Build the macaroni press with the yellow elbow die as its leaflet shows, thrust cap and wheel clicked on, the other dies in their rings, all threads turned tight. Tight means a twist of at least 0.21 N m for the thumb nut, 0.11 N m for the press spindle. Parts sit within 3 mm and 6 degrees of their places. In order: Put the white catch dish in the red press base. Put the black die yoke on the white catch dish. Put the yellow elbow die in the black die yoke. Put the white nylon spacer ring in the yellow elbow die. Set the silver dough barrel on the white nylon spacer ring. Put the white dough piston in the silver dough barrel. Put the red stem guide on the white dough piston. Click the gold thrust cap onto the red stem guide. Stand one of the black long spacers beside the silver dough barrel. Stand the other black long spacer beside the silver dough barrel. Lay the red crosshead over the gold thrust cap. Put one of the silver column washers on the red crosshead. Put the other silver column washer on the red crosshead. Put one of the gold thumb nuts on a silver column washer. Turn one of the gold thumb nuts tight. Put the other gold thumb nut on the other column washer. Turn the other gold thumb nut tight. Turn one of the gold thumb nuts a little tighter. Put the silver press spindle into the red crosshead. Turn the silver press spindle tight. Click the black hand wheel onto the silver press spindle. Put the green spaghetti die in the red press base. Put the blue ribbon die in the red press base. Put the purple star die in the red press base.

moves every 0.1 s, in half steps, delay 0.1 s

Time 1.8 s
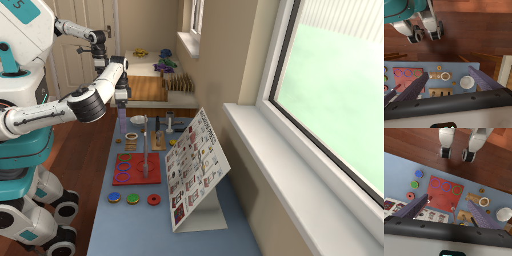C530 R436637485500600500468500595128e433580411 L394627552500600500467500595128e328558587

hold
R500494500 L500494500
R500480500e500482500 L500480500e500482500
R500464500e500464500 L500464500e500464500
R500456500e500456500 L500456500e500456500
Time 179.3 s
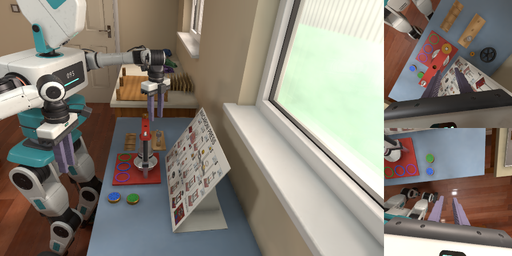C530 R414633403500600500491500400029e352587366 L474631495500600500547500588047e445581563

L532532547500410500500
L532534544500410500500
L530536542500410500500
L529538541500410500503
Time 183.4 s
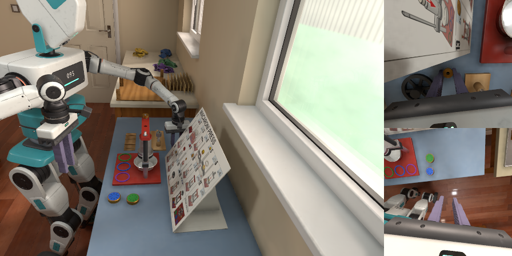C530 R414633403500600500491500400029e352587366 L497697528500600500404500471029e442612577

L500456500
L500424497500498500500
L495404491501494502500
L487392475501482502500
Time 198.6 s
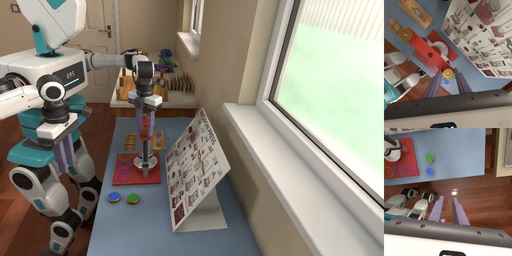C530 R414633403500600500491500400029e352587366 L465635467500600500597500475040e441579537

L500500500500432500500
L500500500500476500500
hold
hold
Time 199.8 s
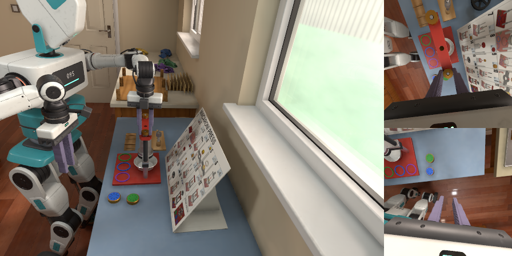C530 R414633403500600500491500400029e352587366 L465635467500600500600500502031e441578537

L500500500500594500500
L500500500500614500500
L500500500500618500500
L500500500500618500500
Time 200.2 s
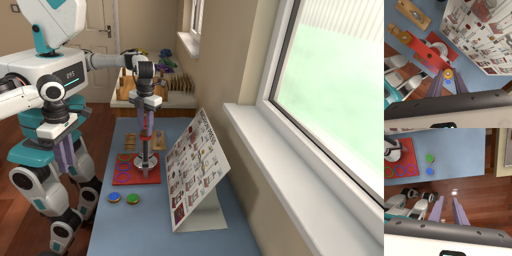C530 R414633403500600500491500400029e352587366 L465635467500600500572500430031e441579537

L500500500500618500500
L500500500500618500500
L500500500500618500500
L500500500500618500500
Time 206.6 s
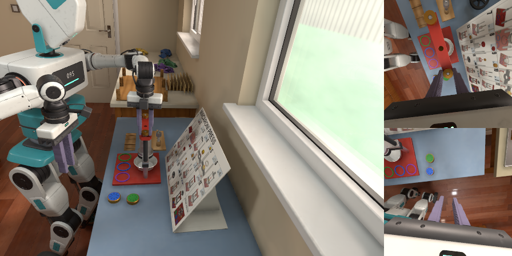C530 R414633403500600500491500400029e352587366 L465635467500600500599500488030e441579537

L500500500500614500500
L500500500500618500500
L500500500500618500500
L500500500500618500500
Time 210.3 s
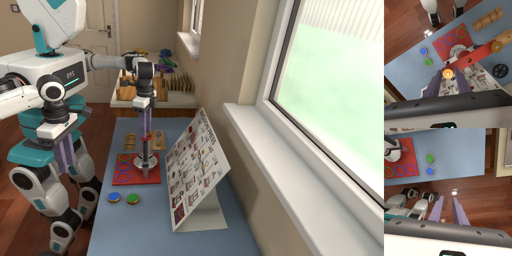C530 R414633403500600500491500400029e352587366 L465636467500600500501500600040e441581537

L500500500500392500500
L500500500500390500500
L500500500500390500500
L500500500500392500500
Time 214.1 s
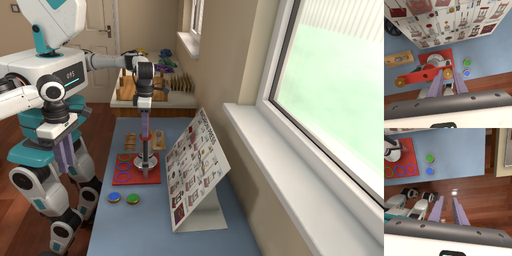C530 R414633403500600500491500400029e352587366 L465636467500600500489500401029e441581537

L500500500500610500500
L500500500500612500500
L500500500500612500500
L500500500500610500500
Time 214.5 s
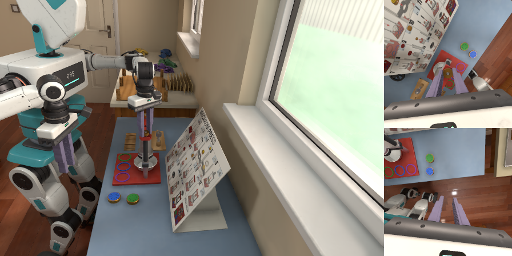C530 R414633403500600500491500400029e352587366 L465636467500600500418500442029e441581537

L500500500500610500500
L500500500500612500500
L500500500500612500500
L500500500500610500500
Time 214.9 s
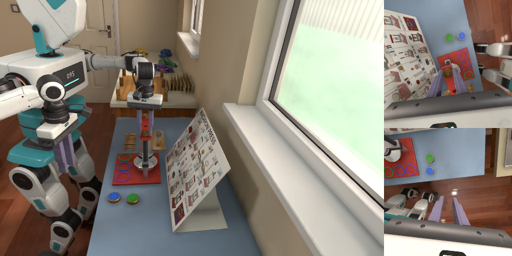C530 R414633403500600500491500400029e352587366 L465636467500600500403500522029e441581537

L500500500500610500500
L500500500500612500500
L500500500500612500500
L500500500500614500500
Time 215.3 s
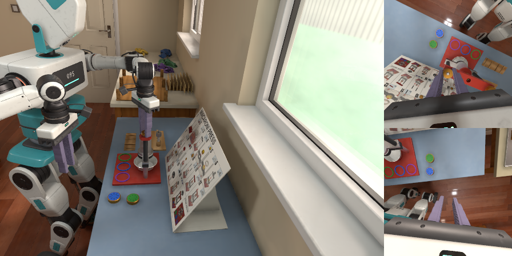C530 R414633403500600500491500400029e352587366 L465636467500600500450500587030e441582537

L500500500500614500500
L500500500500614500500
L500500500500614500500
L500500500500604500500
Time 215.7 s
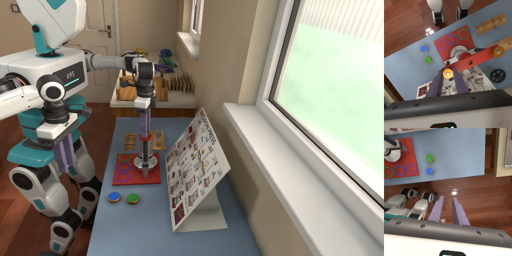C530 R414633403500600500491500400029e352587366 L465636467500600500532500595030e441582536

L500500500500566500500
L500500500500526500500
hold
hold
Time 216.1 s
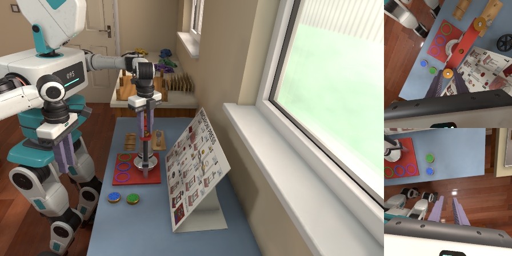C530 R414633403500600500491500400029e352587366 L465636466500600500566500575031e441582536

hold
L500500500500530500500
L500500500500554500500
L500500500500540500500
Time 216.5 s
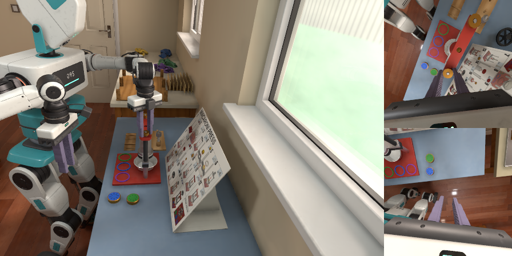C530 R414633403500600500491500400029e352587366 L465636466500600500580500560031e441582536

hold
hold
L500500500500500500504
hold
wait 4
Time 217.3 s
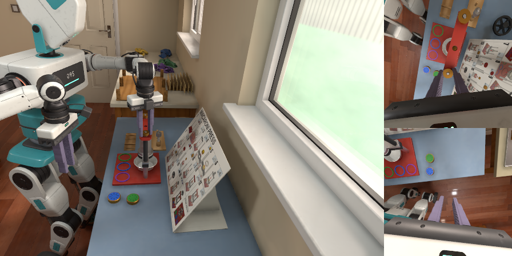C530 R414633403500600500491500400029e352587366 L465636466500600500584500554030e441582536

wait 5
L500500500500498500513
hold
hold
hold
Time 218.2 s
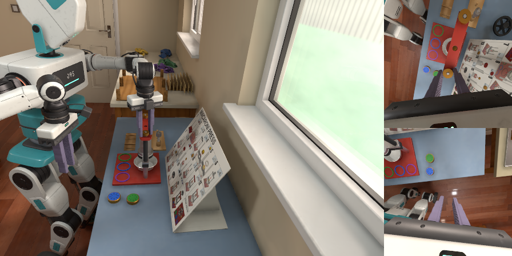C530 R414633403500600500491500400029e352587366 L465636466500600500584500555043e441582536

hold
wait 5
L500482500
L500460503
L500440506500492500500
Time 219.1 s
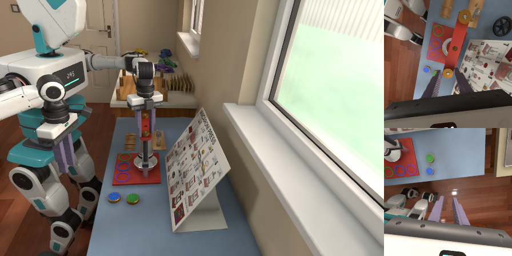C530 R414633403500600500491500400029e352587366 L465633467500600500584500555043e441580536

L498432513500478500500
L495450528500444500500e500462528
L493476545500412500500e507462555
L493494550500396500500e508468559
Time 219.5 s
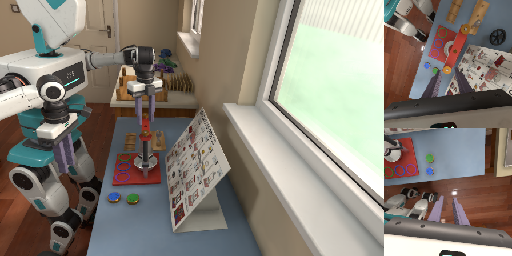C530 R414633403500600500491500400029e352587366 L464621471500600500563500578043e441572542

L492500546500390500500e507482555
L494502542500390503500e506490547
L494502539500390503500
L494502539500390500500
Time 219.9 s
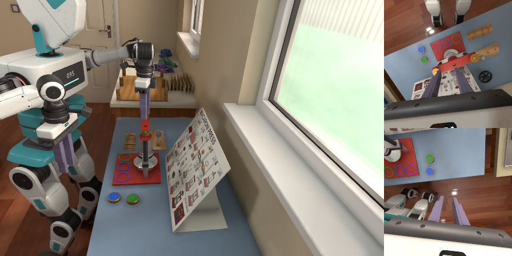C530 R414633403500600500491500400029e352587366 L463621481500600500486500599043e442568553

L494502539500390500500
L494502539500390503500
L494502539501390502500
L494502539500390500500e492482541
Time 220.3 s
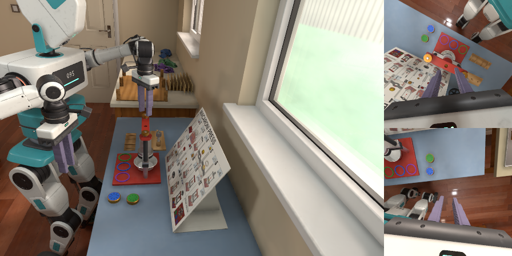C530 R414633403500600500491500400029e352587366 L461622490500600500417500555043e442566562

L492504541500392500500e489478543
L493504545500392500500
L493508548500394500500
L494532542498414501500
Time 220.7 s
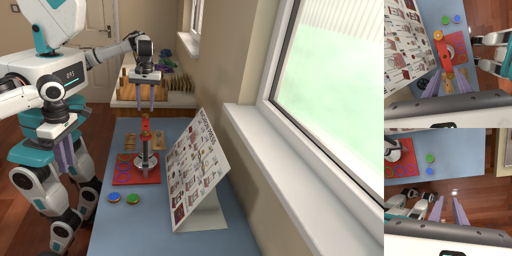C530 R414633403500600500491500400029e352587366 L460623499501600500403501476043e439562573

L496554532501440502500
L497558518501468502500
L498546504e509528508
L500526500
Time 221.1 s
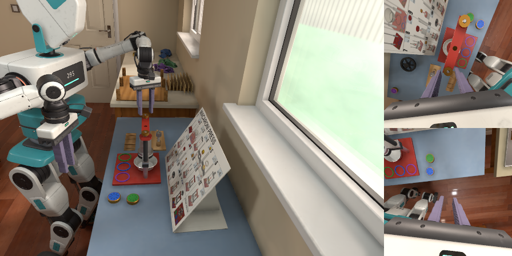C530 R414633403500600500491500400029e352587366 L459633505500600500419500441043e440567578

hold
hold
hold
L500498500500500500480
hold
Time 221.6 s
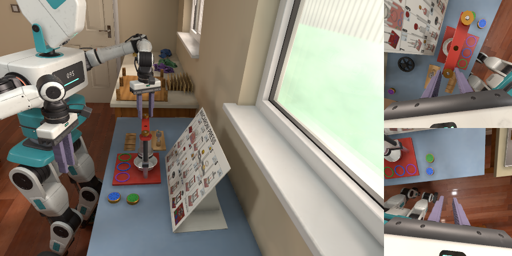C530 R414633403500600500491500400029e352587366 L459635505500600500419500442043e440568578

hold
hold
hold
hold
L500500500500524500500
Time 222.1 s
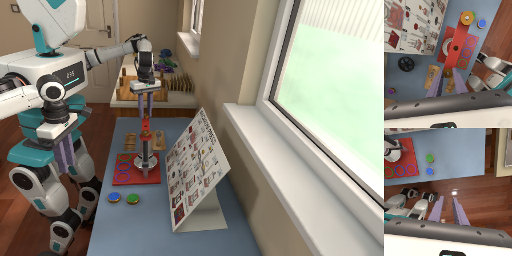C530 R414633403500600500491500400029e352587366 L459635505500600500419500442029e440568578

L500500500500568500500
L500500500500598500500
L500500500500606500500
L500500500500608500500
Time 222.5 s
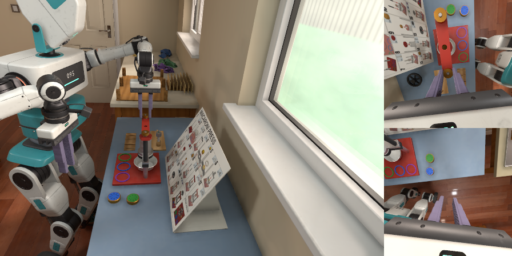C530 R414633403500600500491500400029e352587366 L459635505500600500400500501029e441571578

L500500500500608500500e503512503
L500500500500608500500
L500500500500608500500
L500500500500610500500
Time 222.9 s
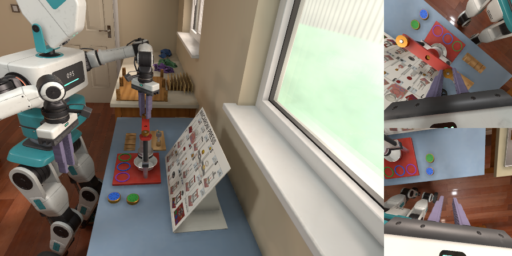C530 R414633403500600500491500400029e352587366 L459635505500600500432500573029e442574578

L500500500500610500500e503512500
L500500500500608500500
L500500500500610500500
L500502500500586500500
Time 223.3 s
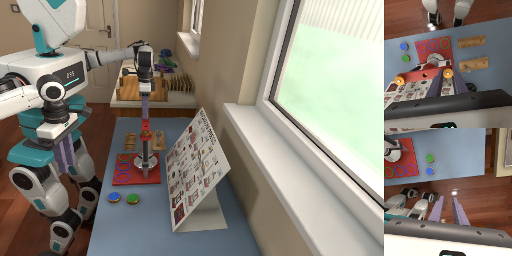C530 R414633403500600500491500400029e352587366 L459635505500600500506500600032e443577578

L500502500500542500500
hold
hold
hold
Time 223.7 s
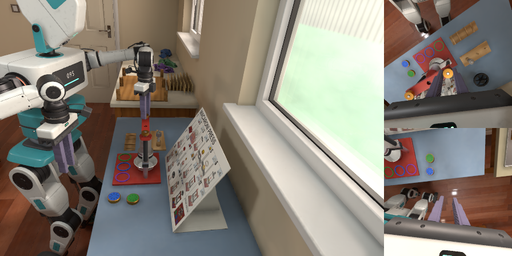C530 R414633403500600500491500400029e352587366 L459635505500600500525500597031e443578578

hold
hold
hold
hold
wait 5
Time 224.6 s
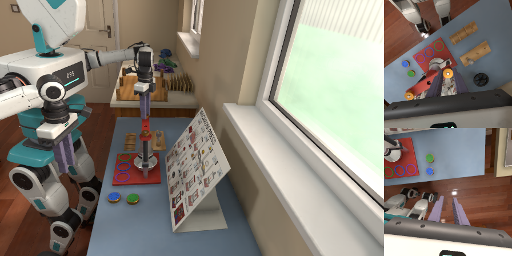C530 R414633403500600500491500400029e352587366 L459635505500600500525500597031e443578578

hold
hold
L500500500500530500500e498494501
L500500500500554500500
L500500500500538500500
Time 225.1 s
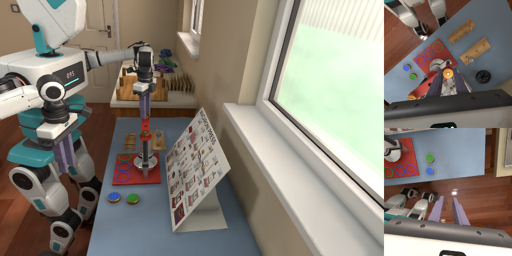C530 R414633403500600500491500400029e352587366 L458635505500600500544500590030e443578578

L502500499500512500500
hold
L500500500500502500500
hold
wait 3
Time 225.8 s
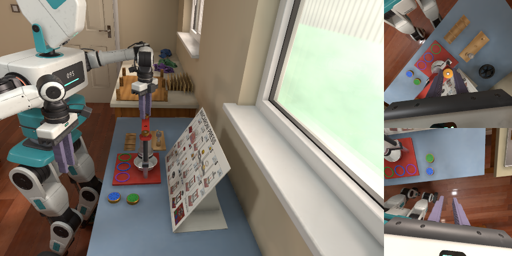C530 R414633403500600500491500400029e352587366 L459635505500600500548500588030e443578578

hold
hold
hold
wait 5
L500500500500502500514
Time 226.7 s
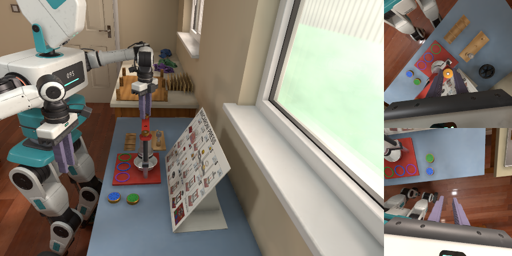C530 R414633403500600500491500400029e352587366 L459635505500600500548500588030e443578578

hold
hold
hold
hold
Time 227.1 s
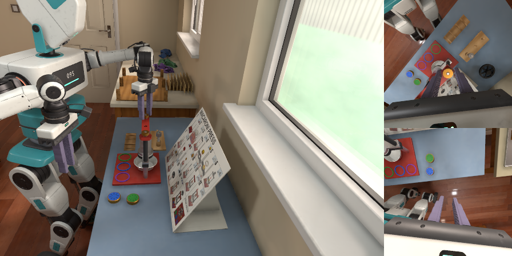C530 R414633403500600500491500400029e352587366 L459635505500600500549500587044e443578578

hold
hold
hold
hold
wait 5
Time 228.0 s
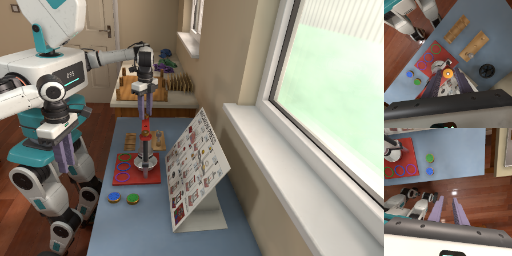C530 R414633403500600500491500400029e352587366 L459635505500600500549500587044e443578578

hold
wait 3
L500498500
L500482500
L501466502500498500500
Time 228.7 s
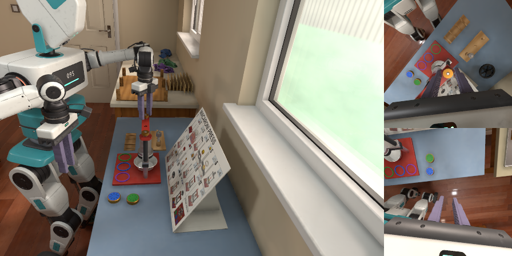C530 R414633403500600500491500400029e352587366 L458635505500600500549500587044e443577578

L504462507500490500500
L507468515500476500500
L515480530500450500500
L518492540500426500500
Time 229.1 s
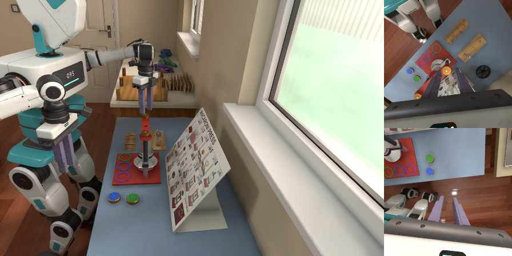C530 R414633403500600500491500400029e352587366 L460627508500600500536500593044e442574580

L518496543500414500500
L516498541500412500503
L517518538500412500500e489498533
L515542537500414500500e490508532
